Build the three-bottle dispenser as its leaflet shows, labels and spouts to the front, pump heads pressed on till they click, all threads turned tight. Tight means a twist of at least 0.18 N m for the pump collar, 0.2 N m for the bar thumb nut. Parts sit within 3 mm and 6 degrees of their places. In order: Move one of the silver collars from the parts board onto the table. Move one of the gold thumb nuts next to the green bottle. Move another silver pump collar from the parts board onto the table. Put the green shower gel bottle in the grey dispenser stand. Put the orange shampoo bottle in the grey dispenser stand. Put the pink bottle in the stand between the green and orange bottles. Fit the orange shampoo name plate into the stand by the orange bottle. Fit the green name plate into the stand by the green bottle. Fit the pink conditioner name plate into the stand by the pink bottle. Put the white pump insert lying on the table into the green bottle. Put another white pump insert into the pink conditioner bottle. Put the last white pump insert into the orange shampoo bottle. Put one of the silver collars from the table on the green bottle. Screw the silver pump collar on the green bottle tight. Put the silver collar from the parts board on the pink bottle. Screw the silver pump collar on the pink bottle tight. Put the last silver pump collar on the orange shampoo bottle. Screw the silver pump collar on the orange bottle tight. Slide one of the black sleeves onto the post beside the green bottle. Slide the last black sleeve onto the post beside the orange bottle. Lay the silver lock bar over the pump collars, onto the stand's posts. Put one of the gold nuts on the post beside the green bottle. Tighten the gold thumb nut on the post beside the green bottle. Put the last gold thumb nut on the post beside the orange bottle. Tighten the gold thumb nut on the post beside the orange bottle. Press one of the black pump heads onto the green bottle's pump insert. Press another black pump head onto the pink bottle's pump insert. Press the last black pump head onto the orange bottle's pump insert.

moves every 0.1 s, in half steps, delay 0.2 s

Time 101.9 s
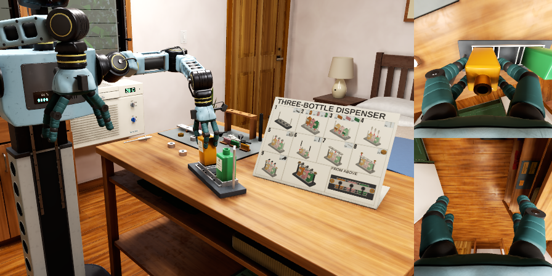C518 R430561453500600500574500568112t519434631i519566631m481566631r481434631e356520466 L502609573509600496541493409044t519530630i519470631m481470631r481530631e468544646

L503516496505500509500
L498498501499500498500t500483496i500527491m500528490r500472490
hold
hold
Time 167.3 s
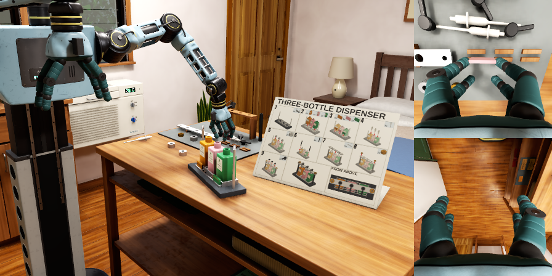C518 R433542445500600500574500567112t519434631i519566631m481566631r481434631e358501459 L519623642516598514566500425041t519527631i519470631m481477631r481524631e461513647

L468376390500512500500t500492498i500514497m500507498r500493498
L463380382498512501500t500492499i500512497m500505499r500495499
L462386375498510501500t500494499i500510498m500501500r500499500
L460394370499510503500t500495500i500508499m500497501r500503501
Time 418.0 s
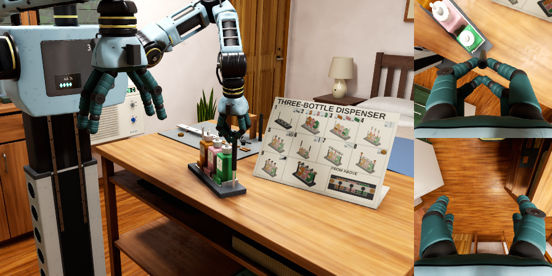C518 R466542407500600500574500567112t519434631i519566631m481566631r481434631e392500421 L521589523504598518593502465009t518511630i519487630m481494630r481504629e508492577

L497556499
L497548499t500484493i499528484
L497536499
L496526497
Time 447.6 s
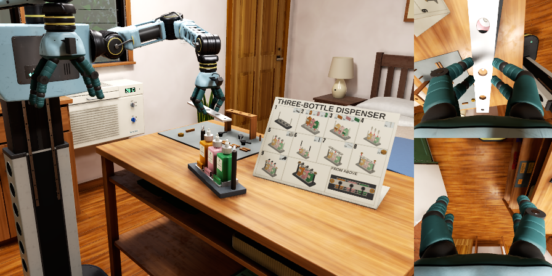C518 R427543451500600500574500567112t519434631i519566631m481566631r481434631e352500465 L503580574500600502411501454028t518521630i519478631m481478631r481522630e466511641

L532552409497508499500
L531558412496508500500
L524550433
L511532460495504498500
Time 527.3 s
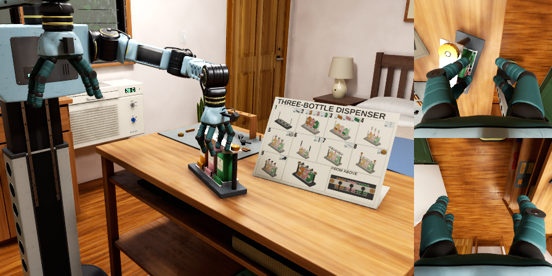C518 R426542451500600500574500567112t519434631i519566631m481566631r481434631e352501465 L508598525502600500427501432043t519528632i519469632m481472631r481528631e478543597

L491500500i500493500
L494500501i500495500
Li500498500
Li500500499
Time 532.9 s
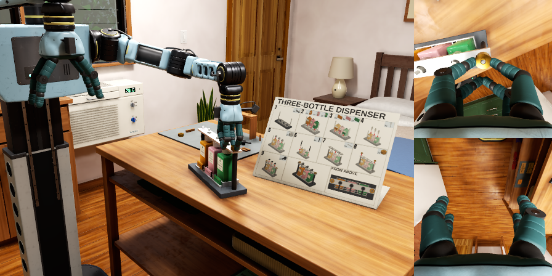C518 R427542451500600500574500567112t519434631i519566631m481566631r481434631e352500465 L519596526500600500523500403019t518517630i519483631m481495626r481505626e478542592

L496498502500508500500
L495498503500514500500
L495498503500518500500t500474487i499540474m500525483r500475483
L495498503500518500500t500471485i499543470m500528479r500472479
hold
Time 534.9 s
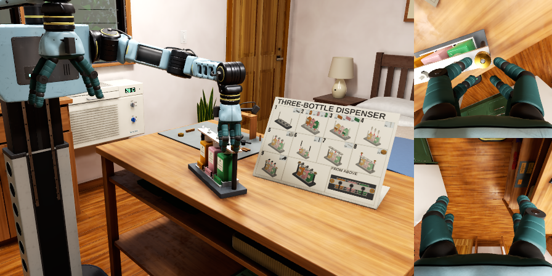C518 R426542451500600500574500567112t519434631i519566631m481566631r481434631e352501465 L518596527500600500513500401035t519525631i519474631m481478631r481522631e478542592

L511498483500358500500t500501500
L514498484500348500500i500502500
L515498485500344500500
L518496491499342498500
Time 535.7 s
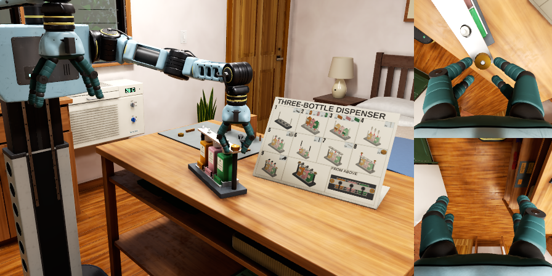C518 R426542451500600500574500567112t519434631i519566631m481566631r481434631e352500465 L524596523500600500600500502035t519525631i519475631m481475631r481525631e476542585

L508498507500414500500
hold
hold
hold
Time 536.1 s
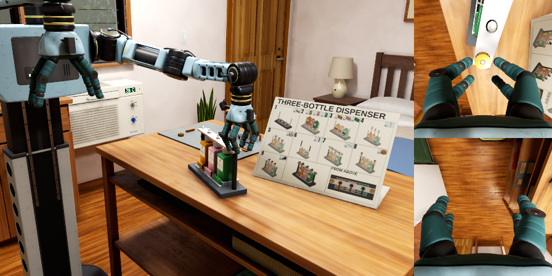C518 R427542451500600500574500567112t519434631i519566631m481566631r481434631e352500465 L527596524500600500577500563034t519525631i519475631m481475631r481525631e476542582

hold
hold
hold
L495498503
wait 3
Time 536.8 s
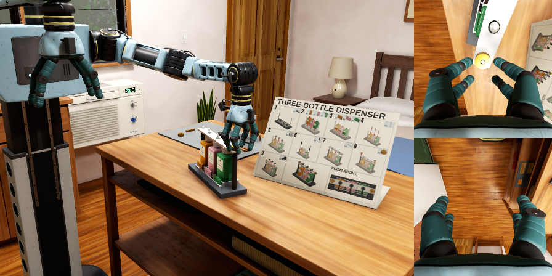C518 R426542451500600500574500567112t519434631i519566631m481566631r481434631e352500465 L527596524500600500575500566034t519525631i519475631m481475631r481525631e476542582

Lt500494500i500506500m500506500r500494500
Lt500488500i500512500m500512500r500488500
Lt500490500i500509500m500509500r500491500
Lt499492497i500513496m500513496r500488496
Lt499483492i500528486m500525487r500475487
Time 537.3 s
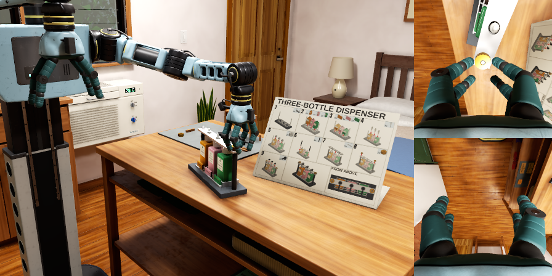C518 R426542451500600500574500567112t519434631i519566631m481566631r481434631e352500465 L527596524500600500575500566025t519520631i519479631m481480631r481520631e476542582

Lt500473484i500541472m500536475r500464475
Lt500472484i500542471
Lt500470484i500543470m500529479r500471479
Lt500471484
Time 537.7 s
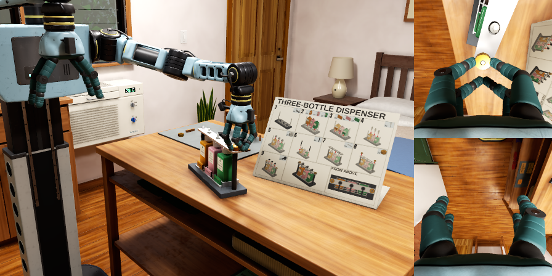C518 R427542451500600500574500567112t519434631i519566631m481566631r481434631e352501465 L527596524500600500575500566019t519517630i519482631m481495626r481505626e476542582

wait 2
L495496498500506500500
L494496497500512500500
L494496497500516500500
L494496497500520500500
L492496497500520500500
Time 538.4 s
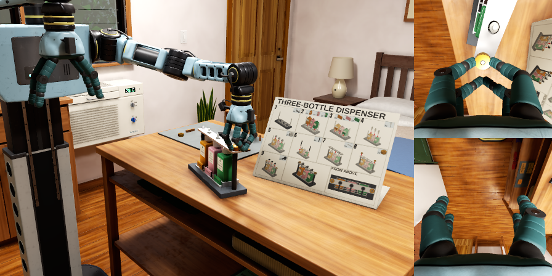C518 R427542451500600500574500567112t519434631i519566631m481566631r481434631e352500465 L527596524500600500576500565018t519517630i519482631m481495626r481505626e476542582

L492496497500520500500
L492498497499516498500
hold
hold
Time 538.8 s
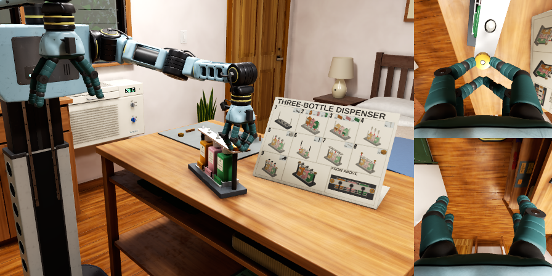C518 R427542451500600500574500567112t519434631i519566631m481566631r481434631e352500465 L526596524500600500582500558018t520517630i519482631m481495626r481505626e476542582

hold
hold
L495496498502508499500
L495496498502512499500
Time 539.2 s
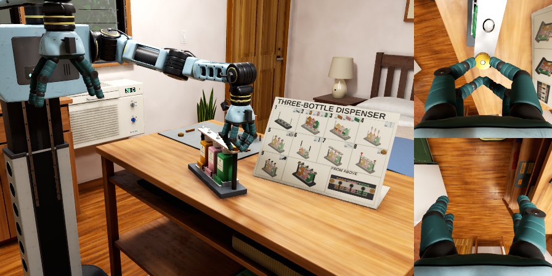C518 R427542451500600500574500567112t519434631i519566631m481566631r481434631e352500465 L526596523500600499585500553018t520517630i519482631m481495626r481505626e476542583

L493496499500512500500
L495496498500508500500
hold
hold
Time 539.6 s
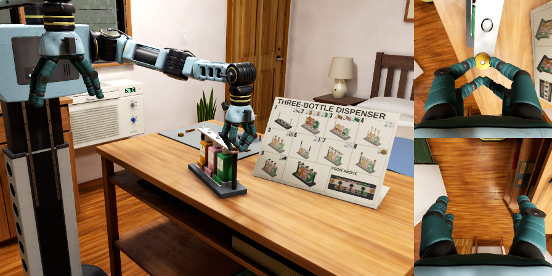C518 R427542451500600500574500567112t519434631i519566631m481566631r481434631e352501465 L526596523500600500587500549018t520517630i519482631m481495627r481505626e476542582

Li501544469m500529478
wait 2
Lt499485494i501525489m500516491r500484491
Lt500499500i500499500m500499500r500499500
Lt500502500i500498500m500498500r500502500
Lt500504500i500496500m500496500r500504500
Lt499509500i500492500m500487502r500513502
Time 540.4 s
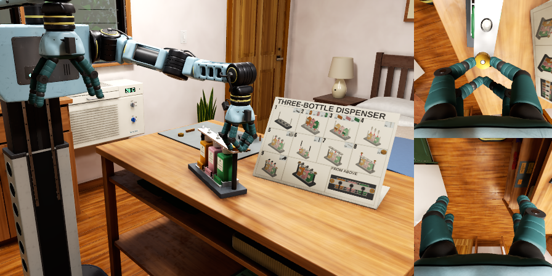C518 R427542451500600500574500567112t519434631i519566631m481566631r481434631e352501465 L526596523500600500587500549020t520518630i519482631m481495627r481506627e476542582

Lt499510500i500492500m500485503r500516503
Lt499506500i500495500m500485503r500515503
Lt499501500m500490502r500510502
Lm500494501r500506501
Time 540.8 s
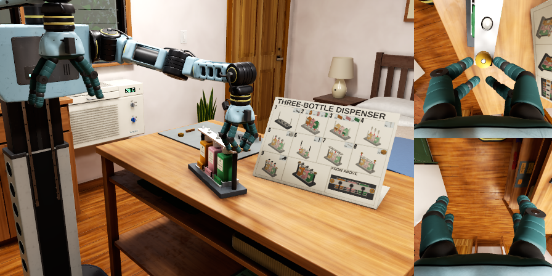C518 R426542451500600500574500567112t519434631i519566631m481566631r481434631e352501465 L526596523500600500588500548035t520526631i519475631m481484629r481516629e476542582

Lm500496501
L495490503
L495472503
L491452514500502500500r500501501
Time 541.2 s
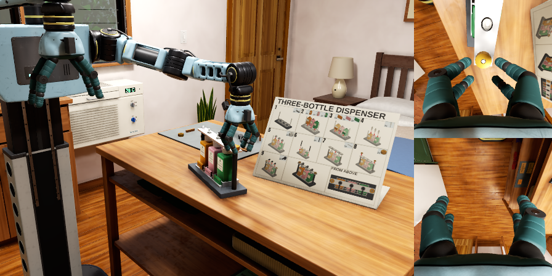C518 R426542451500600500574500567112t519434631i519566631m481566631r481434631e352500465 L526596523500600500588500548038t519527631i519473631m481475631r481525631e476542582

L483438536500506500500
L471432567500510500500
L460428602500514500500
L450430630501518502500
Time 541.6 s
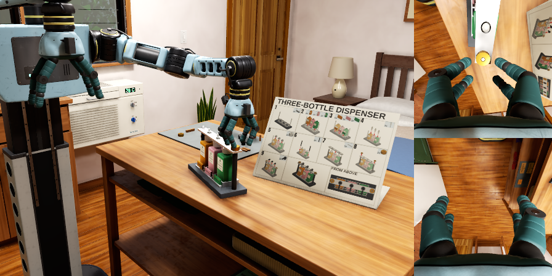C518 R427542451500600500574500567112t519434631i519566631m481566631r481434631e352500465 L525590525501600500588500547038t519527631i519473631m481473631r481527631e477540585

L443436647501518502500
L440446653501518502500
L437456657502518504500
L436468659502516504500
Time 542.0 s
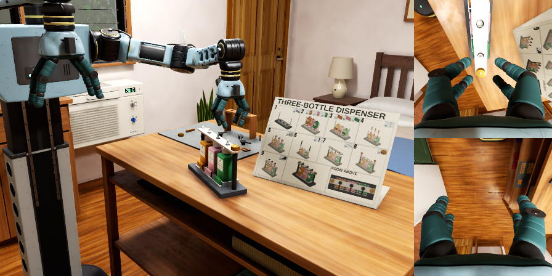C518 R427542451500600500574500567112t519434631i519566631m481566631r481434631e352501465 L519579542502600499592499540038t519527631i519473631m481473631r481527632e479539608

L435478662502516504500
L435488662504514503500
L435496662504514503500
L434506660502514504500
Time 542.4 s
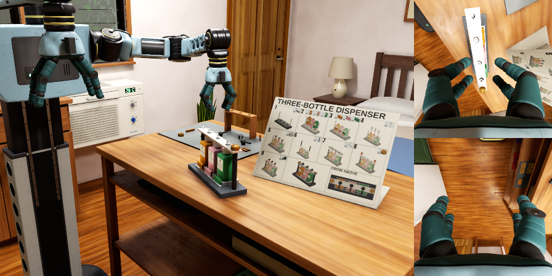C518 R427542451500600500574500567112t519434631i519566631m481566631r481434631e352501465 L510574567502600499595499531038t519527631i519473631m481473631r481527632e472531634

L434516660502514504500
L436526659502514504500e365418579
L438534658501512502500e364438564
L439544656499512503500
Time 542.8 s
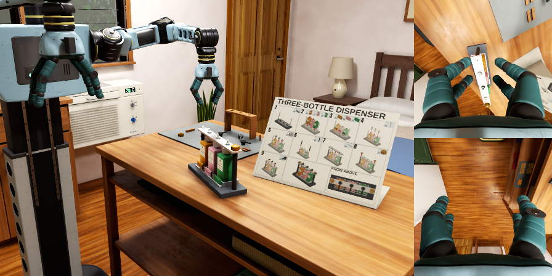C518 R426542451500600500574500567112t519434631i519566631m481566631r481434631e352501465 L500575593502600500597499523038t519527631i519473631m481473631r481527632e454515655

L440554653499512503500
L440562648501512502500
L440568646503512501500
L441574643503514501500e419494513
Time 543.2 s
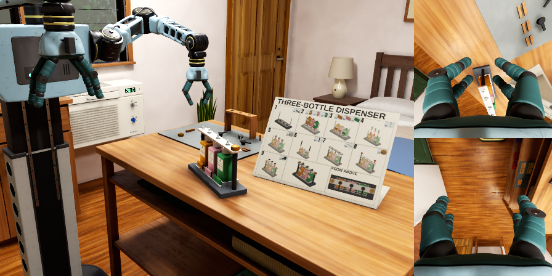C518 R426542451500600500574500567112t519434631i519566631m481566631r481434631e352501465 L491581617501600499599499516038t519527631i519473631m481473631r481527632e432506664

L444580639502514499500e436508511
L447588636502514499500e447516512
L446596631502514499500e471512506
L448602626502516499500e508500498
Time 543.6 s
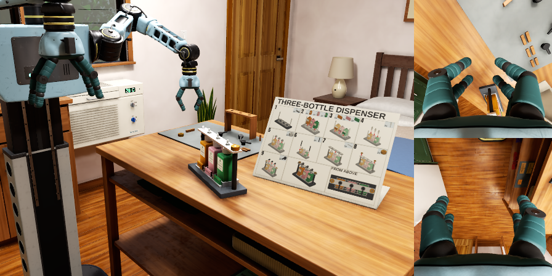C518 R426542451500600500574500567112t519434631i519566631m481566631r481434631e352501465 L482593640500600499600500509038t519527631i519473631m481473631r481527632e418504666

L451608622503518501500e537492494
L458600605503516501500e546502497
L468582582504512498500
L480556553
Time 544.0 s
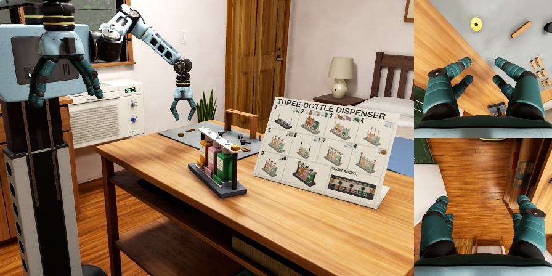C518 R426542451500600500574500567112t519434631i519566631m481566631r481434631e352501465 L475610660500600498600500501038t519527631i519473631m481473631r481527632e417505667

L487530527504504498500
hold
hold
hold
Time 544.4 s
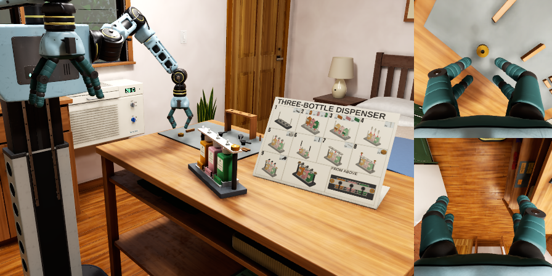C518 R427542451500600500574500567112t519434631i519566631m481566631r481434631e352501465 L471621671500600499600500495038t519527631i519473631m481473631r481527632e421507667

hold
hold
L498498501
L498500501
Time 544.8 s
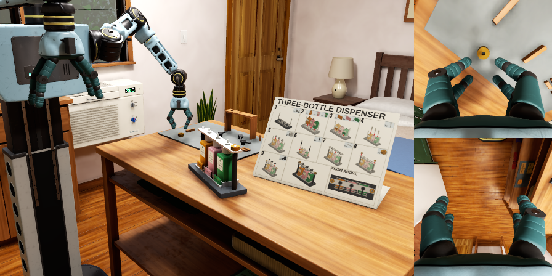C518 R427542451500600500574500567112t519434631i519566631m481566631r481434631e352501465 L471621671500600500600500495038t519527631i519473631m481473631r481527632e421507667

L500514500
L500530500
L500546500
L500554500
L498546501
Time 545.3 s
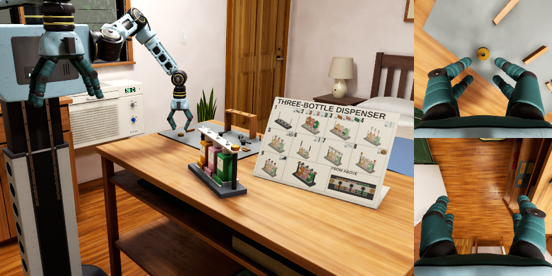C518 R426542451500600500574500567112t519434631i519566631m481566631r481434631e352501465 L471623671500600500600500495038t519527631i519473631m481473631r481527632e423509667

L498534501
hold
hold
hold
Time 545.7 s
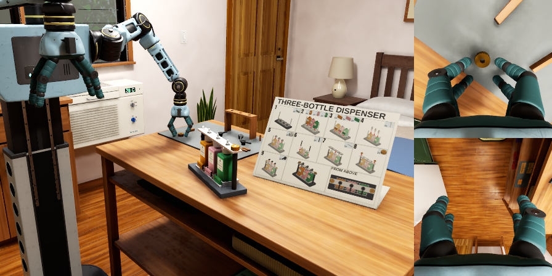C518 R427542451500600500574500567112t519434631i519566631m481566631r481434631e352501465 L471631672500600500600500495038t519527631i519473631m481473631r481527632e427513667

L497500499
hold
hold
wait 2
L499500498
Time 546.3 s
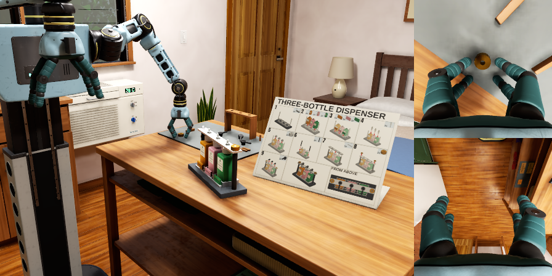C518 R426542451500600500574500567112t519434631i519566631m481566631r481434631e352501465 L471632671500600500600500495038t519527631i519473631m481473631r481527632e428514667

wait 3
Lt500495501i500506500m500506500r500493500
Lt500489501i500513500m500512500r500488500
Lt500489500i500512500
Lt500492497i500513496m500512496r500487496
Lt500483492i500527487m500525488r500474487
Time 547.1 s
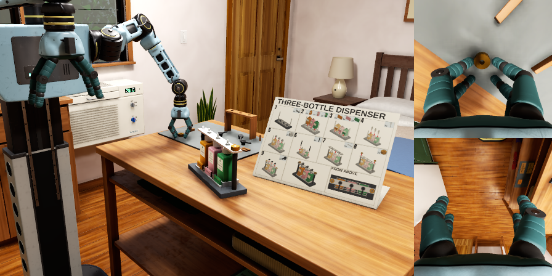C518 R426542451500600500574500567112t519434631i519566631m481566631r481434631e352501465 L471632671500600500600500495025t519520632i519479632m481480631r481520632e428514667

Lt500477488i500536479m500532481r500468480
Lt500477489
Lt500477489i500536479m500522486r500478486
hold
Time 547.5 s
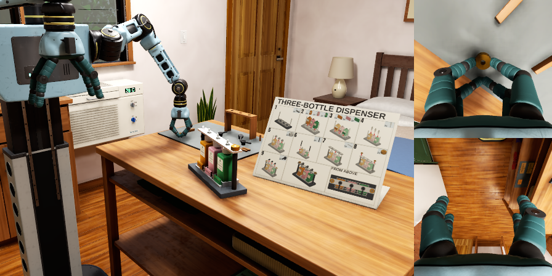C518 R427542451500600500574500567112t519434631i519566631m481566631r481434631e352501465 L471632671500600500600500495019t519517630i519482631m481495626r481505626e428514667

hold
L497482499
L499462494500494500500e482482500
L508430471500474500500e477456494
L518402443500450500500
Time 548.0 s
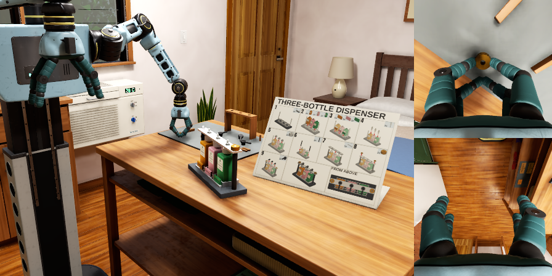C518 R427542451500600500574500567112t519434631i519566631m481566631r481434631e352501465 L471631671500600500600500495018t519517630i519482631m481495626r481505626e428514667

L529384413498434501500
L537378393498426501500t500478490i500535479m500521487r500479486
L541382380498426501500e501436472
L543388374498428501500e507448474
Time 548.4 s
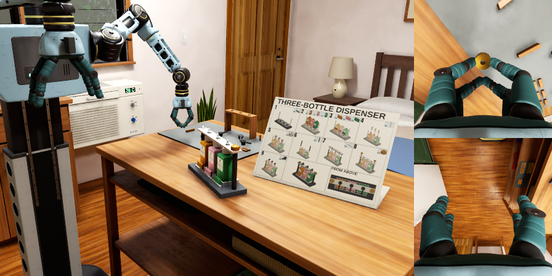C518 R426542451500600500574500567112t519434631i519566631m481566631r481434631e352501465 L475616662500600500598499521018t519517630i519482631m481495626r481505626e425504665

L545396366498430501500e518462477
L547404361498430501500e533472476
L548416353498430501500e549484477
L550426348498430501500e566496475
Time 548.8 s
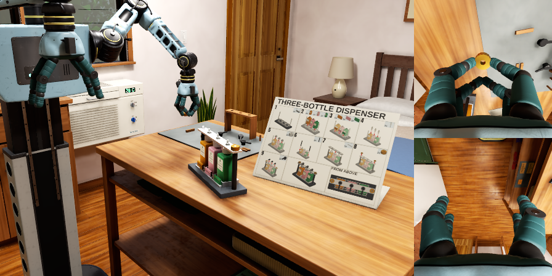C518 R427542451500600500574500567112t519434631i519566631m481566631r481434631e352501465 L482599642500600501582499557018t519517630i519482631m481495626r481505626e426495661

L553440342497428499500e585510472
L556456338497424499500e601526468
L556476334497418499500e615548461
L555494336497410499500e622574457
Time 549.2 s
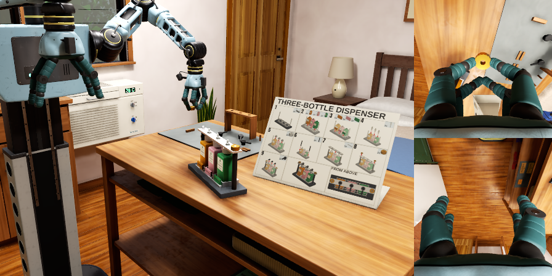C518 R427542451500600500574500567112t519434631i519566631m481566631r481434631e352501465 L491587618500600501555499584018t519517630i519482631m481495626r481505626e435493657

L550514348497406499500t500479491m500520487r500480487
L544528367496406497500
L530532406496428497500
L516526444496454497500
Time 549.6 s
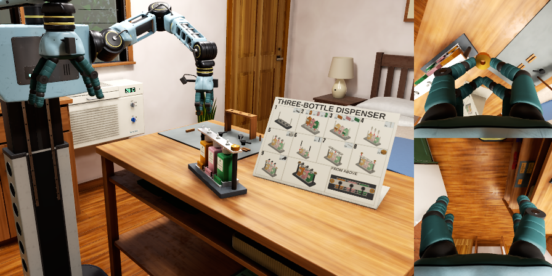C518 R427542451500600500574500567112t519434631i519566631m481566631r481434631e352501465 L500587593499600502510499599018t519517630i519482631m481495626r481505626e454502650

L504516473497476499500
L499506489497490499500
hold
hold
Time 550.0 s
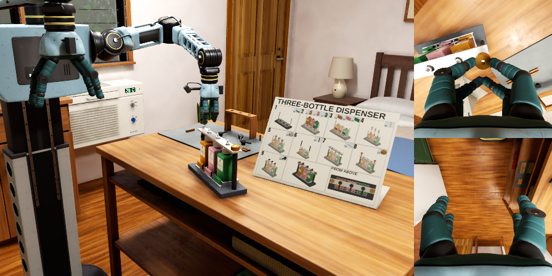C518 R427542451500600500574500567112t519434631i519566631m481566631r481434631e352501465 L503591584499600500484499599018t519517630i519483631m481495626r481505626e463515646

hold
hold
hold
L494498501
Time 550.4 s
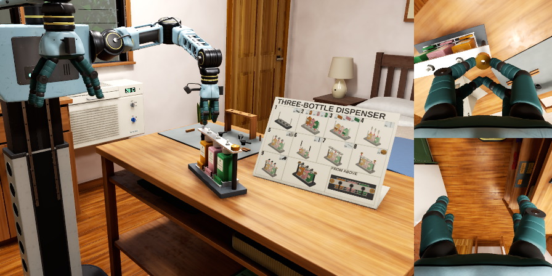C518 R427542451500600500574500567112t519434631i519566631m481566631r481434631e352501465 L503591584500600500483500599018t519517630i519483631m481495626r481505626e463515646

L492500502498500501500
L493502504
L495506503
L496508502
L497510499
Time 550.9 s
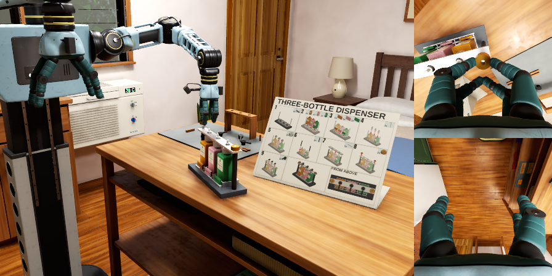C518 R426542451500600500574500567112t519434631i519566631m481566631r481434631e352501465 L503591584499600499483501599018t519517630i519483631m481495626r481505626e463515646

L497510499
L496510500
L496510502
L496510502
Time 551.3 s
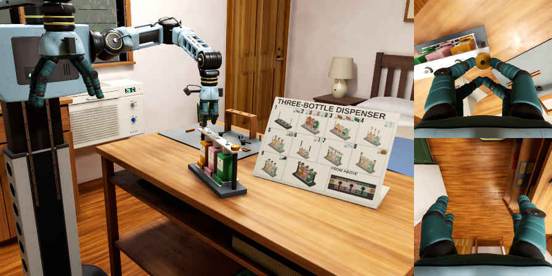C518 R427542451500600500574500567112t519434631i519566631m481566631r481434631e352501465 L503593584499600499483501599018t519517630i519483631m481495626r481505626e463516646

L496510502
hold
L497504499
L498498501
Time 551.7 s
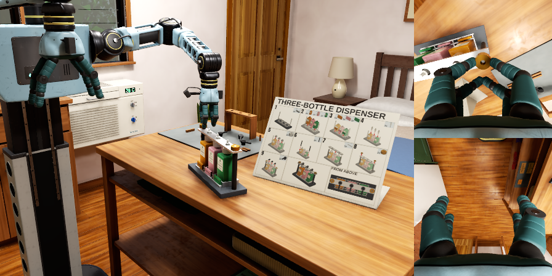C518 R427542451500600500574500567112t519434631i519566631m481566631r481434631e352501465 L503595584499600499483501599018t519517630i519483631m481495626r481505626e463516646

hold
hold
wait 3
L495498491501548497500t500480492i500533481m500519489r500481489
L493498483503596496500t500482493i500530483m500516491r500484491
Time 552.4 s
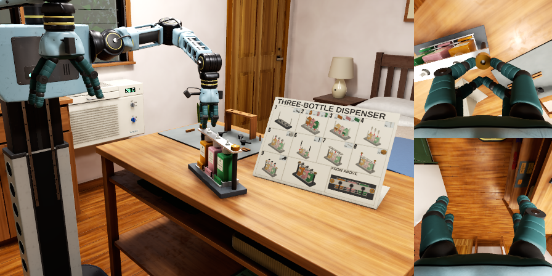C518 R426542451500600500574500567112t519434631i519566631m481566631r481434631e352501465 L503595584499600499483501599018t519517630i519483630m481495626r481505626e463516646

L491498478503634496500t500484494i500528485m500514492r500486492
L486500478502650499500t500485494i500527486m500513493r500487493
L481500481502654499500t500485495i500526488m500512494r500488494
L478500484500656500500t500486495i500525488m500511494r500489494
